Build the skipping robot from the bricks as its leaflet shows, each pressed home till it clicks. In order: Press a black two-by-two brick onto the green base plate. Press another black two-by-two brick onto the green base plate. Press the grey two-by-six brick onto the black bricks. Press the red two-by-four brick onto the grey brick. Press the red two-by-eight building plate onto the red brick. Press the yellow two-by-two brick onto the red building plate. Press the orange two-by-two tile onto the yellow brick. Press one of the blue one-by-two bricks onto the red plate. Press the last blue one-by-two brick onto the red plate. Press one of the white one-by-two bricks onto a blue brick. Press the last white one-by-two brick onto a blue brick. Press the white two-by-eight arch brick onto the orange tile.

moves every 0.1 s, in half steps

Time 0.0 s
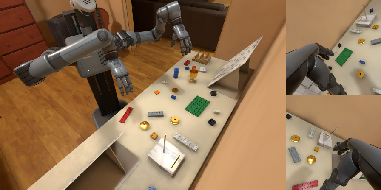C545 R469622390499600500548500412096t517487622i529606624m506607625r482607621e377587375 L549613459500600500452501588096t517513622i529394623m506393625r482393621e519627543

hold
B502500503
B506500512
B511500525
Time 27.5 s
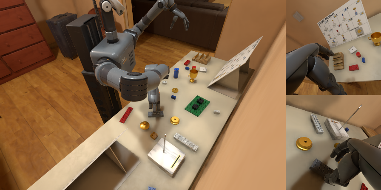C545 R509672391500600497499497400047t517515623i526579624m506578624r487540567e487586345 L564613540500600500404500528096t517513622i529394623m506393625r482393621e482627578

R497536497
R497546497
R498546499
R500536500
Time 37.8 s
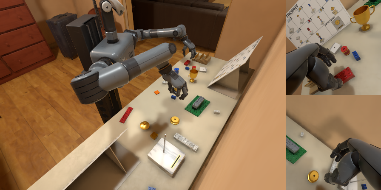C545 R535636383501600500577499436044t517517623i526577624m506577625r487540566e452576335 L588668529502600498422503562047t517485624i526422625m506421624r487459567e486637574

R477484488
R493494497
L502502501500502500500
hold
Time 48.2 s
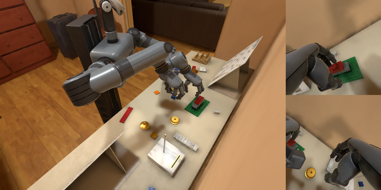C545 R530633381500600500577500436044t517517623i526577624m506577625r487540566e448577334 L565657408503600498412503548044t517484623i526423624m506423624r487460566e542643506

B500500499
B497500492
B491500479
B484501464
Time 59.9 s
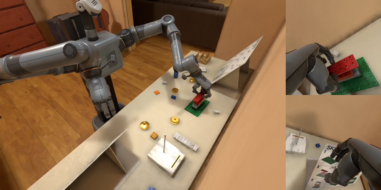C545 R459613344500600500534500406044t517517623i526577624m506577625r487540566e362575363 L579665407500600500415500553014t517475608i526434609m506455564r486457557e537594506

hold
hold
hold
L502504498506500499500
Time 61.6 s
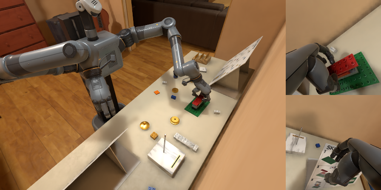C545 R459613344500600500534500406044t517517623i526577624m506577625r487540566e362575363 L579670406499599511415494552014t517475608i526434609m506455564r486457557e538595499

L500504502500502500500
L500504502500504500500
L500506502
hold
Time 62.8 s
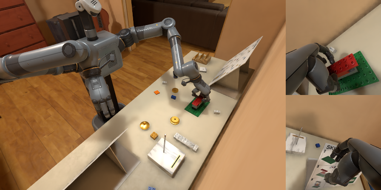C545 R458613344501600500534500406044t517517623i526577624m506577625r487540566e362575363 L579672406500599510416495554014t517475608i526434609m506455564r486457557e538596499

hold
hold
R505502495 L500512502500500502500t503482493i499517492
L500504502500500500500t501494498i500506498
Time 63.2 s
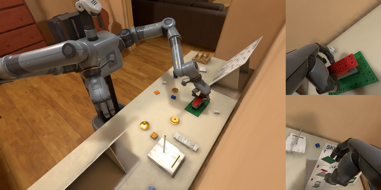C545 R458613344500600500534500406044t517517623i526577624m506577625r487540566e361575363 L579671406500600509416495554014t517475608i526434609m506455564r486457557e538596500

L500502500t500501500i500499500
L500498500t500502500
L500488502t500503500i500498500
L500472502498500500500t500503500i500497500
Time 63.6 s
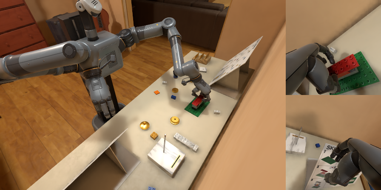C545 R459613344500600500534500406044t517517623i526577624m506577625r487540566e361575363 L579670406500600510416495554018t517478608i526432609m506455564r486457557e538596500

R500500502 L500456502492500501500t500505500i500494500m500501503r500501502
L500446502488500499500t501505500i501492500m500500506r500501505e493476527
L500448502488500499500m500500506r500501505
R500500500 L500456502490498501500i500497500m500500506r500501506
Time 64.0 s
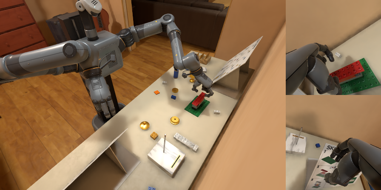C545 R459613344500600500534500406044t517517623i526577624m506577625r487540566e361574363 L579659406500600502416500554027t517483608i527424609m506455570r487459562e537592505

L500474502m500501505r500501505
L500492500498500500500m500501504
hold
L500500500r500500501
hold
Lt500502503i500497505m500500504
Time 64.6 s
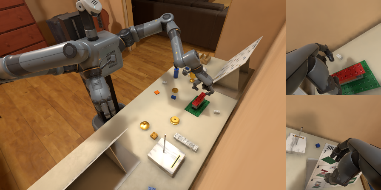C545 R459613344500600500534500406044t517517623i526577624m506577625r487540566e362574363 L579657406500600500415500553026t517483608i527424609m506456574r487460566e536591507

Lt499509511i501487513m500495522
Lt499520514i502477514m500473542
Lt500526510i502476507m500448543
Li501486501m500449525
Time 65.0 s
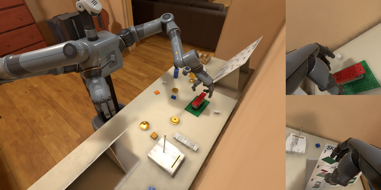C545 R459613344500600500534500406044t517517623i526577624m506577625r487540566e362574363 L579657406500600500415500553059t516498621i528403624m506442610r487460567e536591507

Li501495499m500464506
Lt500503499m500483499
hold
Lm500497500
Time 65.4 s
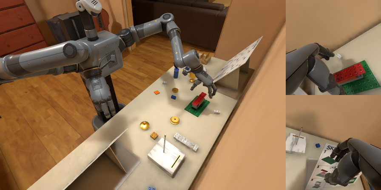C545 R459613344500600500534500406044t517517623i526577624m506577625r487540566e362574363 L579657406500600500415500553096t517512622i529397624m506394624r487460567e536591507

hold
hold
L485502490t500489502i500503500m500506500
L469502478500502500500t500483502i499509500m500511500
L458504469500512500500t500484501i499510500m500512500
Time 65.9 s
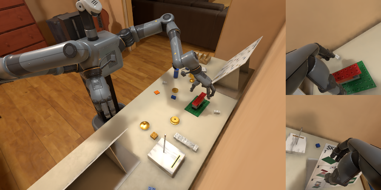C545 R459613344500600500534500406044t517517623i526577624m506577625r487540566e362574363 L576657404500600500416500554086t517503624i528402626m506399625r487460567e536591505

L452504465500524500500t500489500i499507499m500512500
L450504466500530500500t500489500i499507499m500512500
L450504466500534500500t500491500i499510500m500512500
L450506466500536500500i499511500m500511500e501498488
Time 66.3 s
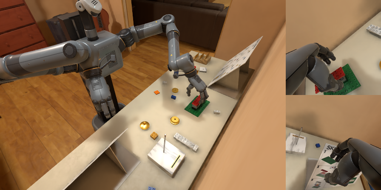C545 R459613344500600500534500406044t517517623i526577624m506577625r487540566e362574363 L566658396500600500429500570057t517488624i527414625m506415625r487460567e537592503

L450506466498536500500t500495500i500501500m500501500e500496486
L452504465498536500500t501482498i500504500m500505499r500500498e500498484
L452504465498536500500t500502500i500501500m500501500r500501500e500498482
L450504466498536500500t500493499i499509499m500508499r500500499e501504478
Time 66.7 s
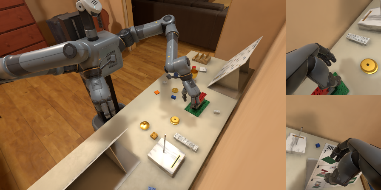C545 R459613344500600500534500406044t517517623i526577624m506577625r487540566e362574363 L556659389501600499448501585041t517477623i527419625m506420624r487460566e537591499

L450504466500534500500t499508500i500501499m500501500r500500501e501502476
L452506466500534500500
L452504466498536500500i500497500
L452504465498536500500
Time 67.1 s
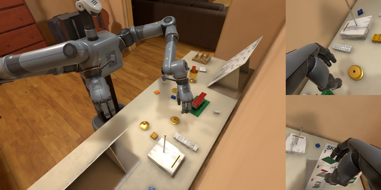C545 R459613344500600500534500406044t517517623i526577624m506577625r487540566e362574363 L544660381501600499476502597046t516484623i526422624m506422624r487460566e537592493

L450504466498536502500
L450504466500536502500
L452504465500534500500
L452504465498534500500e493504461
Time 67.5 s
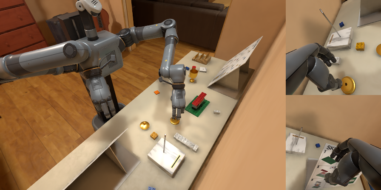C545 R459613344500600500534500406044t517517623i526577624m506577625r487540566e362574363 L533661373500600498503502600047t516485623i526421624m506422624r487460566e537594485

L452504465498536500500
L452502466498536500500
L450506466500536500500
L450506466500536500500
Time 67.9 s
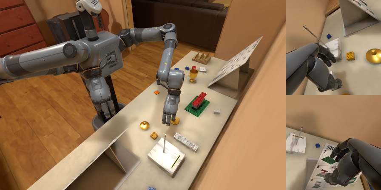C545 R459613344500600500534500406044t517517623i526577624m506577625r487540566e362575363 L522662365499600498530503595047t516485623i526421624m506422624r487460566e535597476

L452506466498534500500
L452508465498534500500
L452512466500536500500
L454514467500536500500e475528443
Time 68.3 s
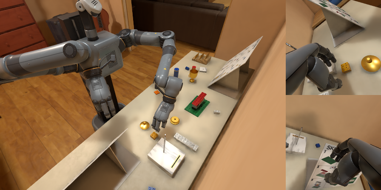C545 R459613344500600500534500406044t517517623i526577624m506577625r487540566e362575363 L511664357498600498554503584047t516485623i526421624m506422624r487460566e531604465

L458518471498532502500e474526453
L471524479498520500500e480520468
L487528490500510500500
L498516496
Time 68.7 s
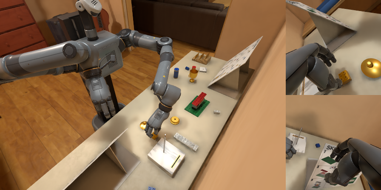C545 R459613344500600500534500406044t517517623i526577624m506577625r487540566e362574363 L505669352497600498568503574047t516485623i526421624m506422624r487460566e527608457

hold
hold
hold
L500518502
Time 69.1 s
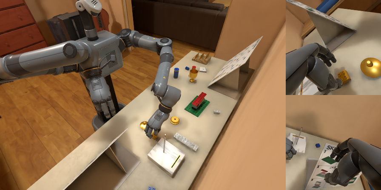C545 R459613344500600500534500406044t517517623i526577624m506577625r487540566e362574363 L505670352497600497568504574047t516485623i526421624m506422624r487460566e527609457

L502538502
L502548502
L500546500
L500536500
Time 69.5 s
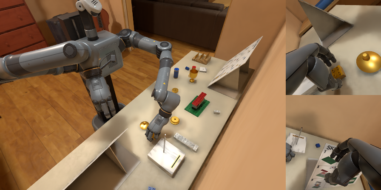C545 R459613344500600500534500406044t517517623i526577624m506577625r487540566e362574363 L505681353497600498568503574047t516485623i526421624m506422624r487460566e526614456

L500524500
L500512500
hold
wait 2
Lt500494500i500505500m500504500
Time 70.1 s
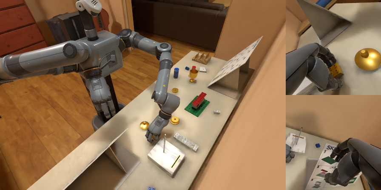C545 R459613344500600500534500406044t517517623i526577624m506577625r487540566e362574363 L505683353497600498568504574047t516485623i526421624m506422624r487460566e526616456

hold
Lm500504500
Lt500496500i500504500m500504500
Li500504500m500504500
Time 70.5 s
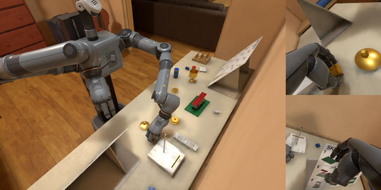C545 R459613344500600500534500406044t517517623i526577624m506577625r487540566e362574363 L505683353497600498568504574035t516479623i526427624m506427624r487460566e526616456

Lt500497500i500504500m500504500
Lt500497500i500504500m500504500
Lt500497500i500504500m500504500
Lt500501500i500504500m500499500
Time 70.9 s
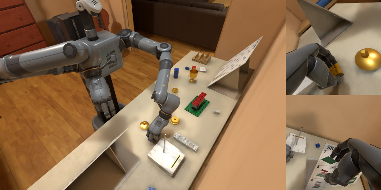C545 R459613344500600500534500406044t517517623i526577624m506577625r487540566e362574363 L505683353497600498568504574029t516477623i526431624m506431624r487460566e526616456

Lt501487497i500505499m500505498r500500499
Lt503473492i499511497m500512496r500500497
Lt505462485i499516494m500517493
Lt505465486i499517494m500517493r500500497
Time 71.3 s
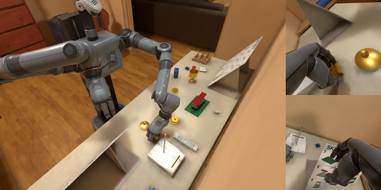C545 R459613344500600500534500406044t517517623i526577624m506577625r487540566e362574363 L505683353497600498568504574025t516474623i525432624m506432624r487460564e526616456

Lt505464486i498519494m500519493r500500497
Lr500500497
Lt505464485r500500497
hold
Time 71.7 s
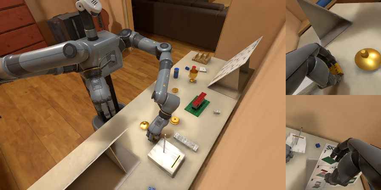C545 R459613344500600500534500406044t517517623i526577624m506577625r487540566e362574363 L505683353497600498568504574025t516474623i525432624m506432624r487460560e526616456

L500492500m500518492r500499497
L500478500e502482500
L507462505500496500500
L518450514500486500500r500499499
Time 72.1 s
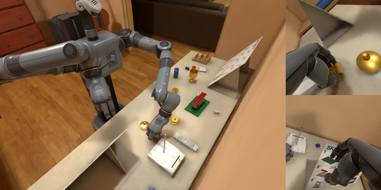C545 R459613344500600500534500406044t517517623i526577624m506577625r487540566e362574363 L506678353497600498567504574025t516474623i525432624m506432624r487459558e527613457

L533450526500476500500
L548456534500470500500
L555466540500466500500e527456559
L557474541500464500500e523458558
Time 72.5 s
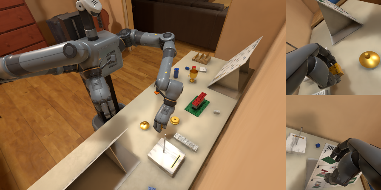C545 R459613344500600500534500406044t517517623i526577624m506577625r487540566e361574363 L515669360498600497549504587025t516474623i525432624m506432624r487458557e533604468

L559478541500464500500e517460558
L562482543502464500500e513464557
L560482543502464500500
L560484543500464500500
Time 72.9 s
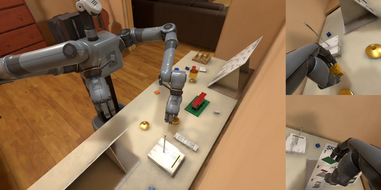C545 R459613344500600500534500406044t517517623i526577624m506577625r487540566e362575363 L528664369499600497523503597025t516474623i525432624m506432624r487458557e536596481

L562486543500464500500
L562486543500464500500
L562484543500464500500
L560484543502464500500
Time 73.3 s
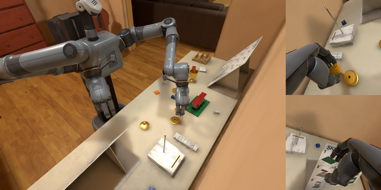C545 R459613344500600500534500406044t517517623i526577624m506577625r487540566e362575363 L542661379500600496496504600025t516474623i525432624m506432624r487458557e537593492

L560484543502464500500e499486538
L562484543500464500500e497484539
L562484543500464500500
L562486543502464500500
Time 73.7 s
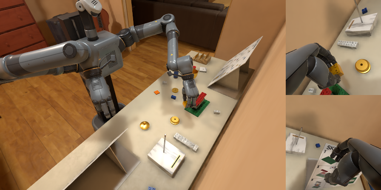C545 R459613344500600500534500406044t517517623i526577624m506577625r487540566e362574363 L555658388500600496469504595025t516474623i525432624m506432624r487458557e537590501

L562486543502464500500
L562488543500464498500
L560492543500464498500
L562496543500464500500
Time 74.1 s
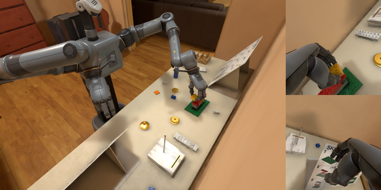C545 R459613344500600500534500406044t517517623i526577624m506577625r487540566e362574363 L568655398502600497444503583025t516474623i525432624m506432624r487458557e536590507

L557506540500466500500
L544522531502470498500e500502504
L529530521502478498500
L511530509500490500500
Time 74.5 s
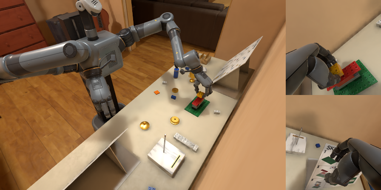C545 R459613344500600500534500406044t517517623i526577624m506577625r487540566e362574363 L578658405502600498428503570025t516474623i525432624m506432624r487458557e536591509

L500522502
L500510500
hold
hold
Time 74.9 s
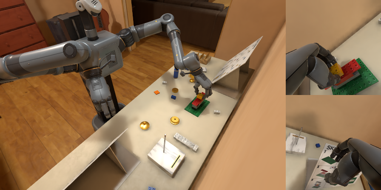C545 R459613344500600500534500406044t517517623i526577624m506577625r487540566e362574363 L579662405502600498427503568025t516474623i525432624m506432624r487458557e536592509

hold
L500504500
L500508502
L500510502
L498510502
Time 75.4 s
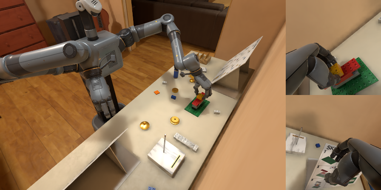C545 R459613344500600500534500406044t517517623i526577624m506577625r487540566e362574363 L579663406502600498427503568025t516474623i525432624m506432624r487458557e536593509

L498510500
L500508500
hold
hold
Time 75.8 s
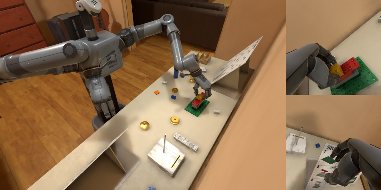C545 R459613344500600500534500406044t517517623i526577624m506577625r487540566e362574363 L579664406502600497427504568025t516474623i525432624m506432624r487458557e536593509

hold
L498504500
hold
L500506500
L502506500
hold
L500508500
L500512500
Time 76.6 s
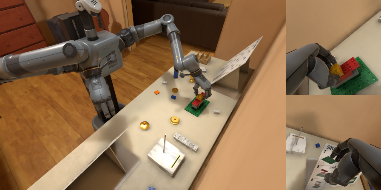C545 R458613344500600500534500406044t517517623i526577624m506577625r487540566e362574363 L579664406502600497427504568025t516474623i525433624m506432624r487458557e537593509

L500518500
L500524500
L500528500
R502502498 L500530498
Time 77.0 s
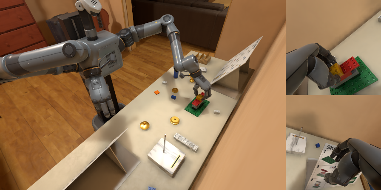C545 R458613344500600500534500406044t517517623i526577624m506577625r487540566e362574363 L579665406503600497427504568025t516474623i525433624m506433624r487458557e537594508

L500536500
L500536500
hold
hold
L500518502502500502500t504471490i499513496m500513495
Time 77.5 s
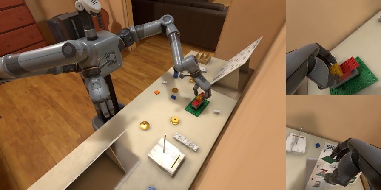C545 R458613344501600500534499406044t517517623i526577624m506577625r487540566e361574363 L579666405503600496427505568025t516475623i525433624m506433623r487458557e537594508

L498504502500500500500t501490498i500505499m500505499
L500502500t500501500i500499500m500501500
L498500500t500501500m500499500
R500498500 L498490502t500501500i500498500m500498500
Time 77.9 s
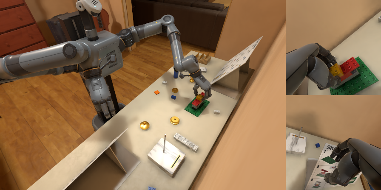C545 R458613344500600500534500406044t517517623i526577624m506577625r487540566e361574363 L579665405504600496427505568029t516477623i525432624m506432624r487458557e537594509

L500478502t500501500i500498500m500498500
L502464500502500502500t500505500i501494500m500495500r500501501
R500500502 L502456500505500505500t501507500i501493500m500493500r500501505e495476495
L500456500505500505500t501505500r500501505e495476493
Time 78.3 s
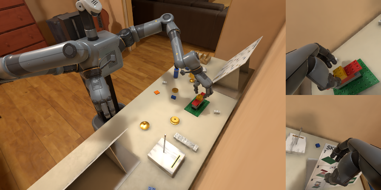C545 R459613344500600500534500406044t517517623i526577624m506577625r487540566e361574363 L579660406502600497427503568036t516480623i526427624m506428624r487459558e536591509

R500500500 L500462498504500503500r500501506
L500476500r500501505
hold
L500500500r500500502
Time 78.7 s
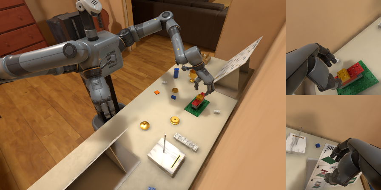C545 R459613344500600500534500406044t517517623i526577624m506577625r487540566e362574363 L579653406500600500427500568044t516484623i526424624m506423624r487460566e535589509

hold
Li500499500
Lt500503501i500495502m500504499
Lt500511501i501486502m500519488
Lt500521500i502478500m500527472
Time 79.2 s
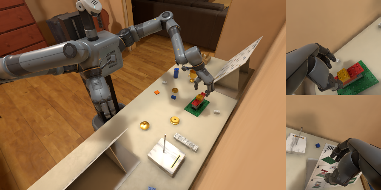C545 R459613344500600500534500406044t517517623i526577624m506577625r487540566e362574363 L579653406500600500427500568049t516491624i527413626m506437616r487460566e535589509

Lt500524498i502479498m500526460
Lt500518497i501486497m500513467
Lt501509498m500502483
Lm500500492
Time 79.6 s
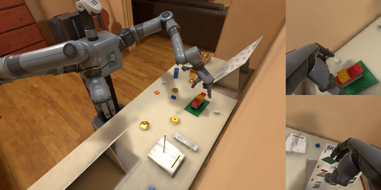C545 R459613344500600500534500406044t517517623i526577624m506577625r487540566e362574363 L579653406500600500427500568070t517513622i529398625m506455578r487460566e535589509

hold
L498500500t500497501i500501500m500501498
L483504508t500492502i500506500
L468508518500502500500t500489502i499510500
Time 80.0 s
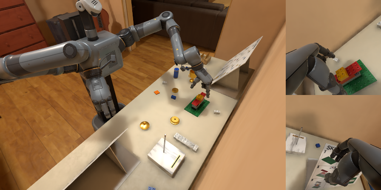C545 R459613344500600500534500406044t517517623i526577624m506577625r487540566e362574363 L576654407500600500427500568061t517508623i528404626m506456575r487460566e535589510

L458510523500512500500t500490501i499509499
L455510526500524500500t500490497i500509493
L453512526500532502500t500490493i500510487
L455512526500536502500t500489487i500511485
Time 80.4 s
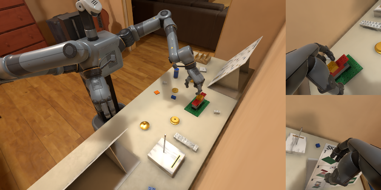C545 R459613344500600500534500406044t517517623i526577624m506577625r487540566e362574363 L566656412500600500441500581039t517493619i527419615m506456575r487460566e533589518

L457512525500538500500t500489486i500503493
L457512525500538500500t500496493i500503496
L454512524500536502500t500496496
L454510524500536502500t500498501i500504498m500500499
